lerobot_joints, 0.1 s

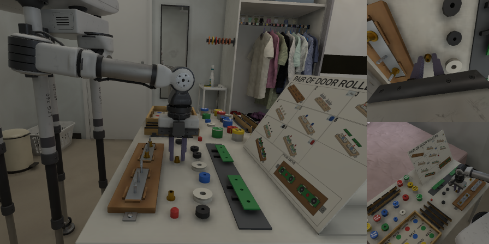R joints 84 92 -97 111 -90 83 -79, 647 -225 18, 0 0 -100, 96 27 0, 22. Torso joints 556. Base. Camera 792 -794 274, -22 94 -25, 97 23 4
{"j1.pos": 84.0, "j2.pos": 92.2, "j3.pos": -96.7, "j4.pos": 110.6, "j5.pos": -90.0, "j6.pos": 83.0, "j7.pos": -79.1, "grip.pos": 20, "t1.pos": 556.4, "forward.pos": 0.0, "left.pos": 0.0, "turn_left.pos": 0.0}

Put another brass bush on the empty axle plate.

{"j1.pos": 84.0, "j2.pos": 92.0, "j3.pos": -96.9, "j4.pos": 110.6, "j5.pos": -90.2, "j6.pos": 82.9, "j7.pos": -79.1, "grip.pos": 0, "t1.pos": 556.4, "forward.pos": -0.2, "left.pos": 0.0, "turn_left.pos": 0.0}
